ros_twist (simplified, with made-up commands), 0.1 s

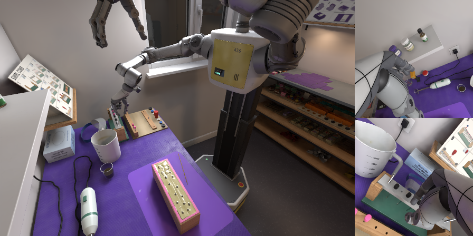R 590 -388 135, 1 -2 -100, 97 -24 1, 9, tips 16 33 134, 17 69 135, 7 48 77, -11 44 71. L 675 -5 606, 0 0 -100, -100 0 0, 104, tips 9 10 133, 25 -112 135, 6 -113 135, -11 -113 131. Base. Camera 893 461 687, -54 -61 -58, -74 67 -1

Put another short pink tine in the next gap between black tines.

right_twist: {linear: {x: -0.080, y: 0.163, z: -0.088}, angular: {x: 0.03, y: -0.05, z: -0.01}}
right_gripper: {position: 0.009}
right_thumb: {thumb_x: 0.000, thumb_y: 0.000, thumb_z: 0.000}
right_index: {index_x: 0.000, index_y: 0.000, index_z: 0.000}
right_middle: {middle_x: 0.000, middle_y: 0.000, middle_z: 0.000}
right_ring: {ring_x: 0.000, ring_y: 0.000, ring_z: 0.000}
left_twist: {linear: {x: 0.000, y: 0.000, z: 0.000}, angular: {x: 0.00, y: 0.00, z: 0.00}}
left_gripper: {position: 0.104}
left_thumb: {thumb_x: 0.000, thumb_y: 0.000, thumb_z: 0.000}
left_index: {index_x: 0.000, index_y: 0.000, index_z: 0.000}
left_middle: {middle_x: 0.000, middle_y: 0.000, middle_z: 0.000}
left_ring: {ring_x: 0.000, ring_y: 0.000, ring_z: 0.000}
cmd_vel: {linear: {x: 0.000, y: 0.000}, angular: {z: 0.00}}
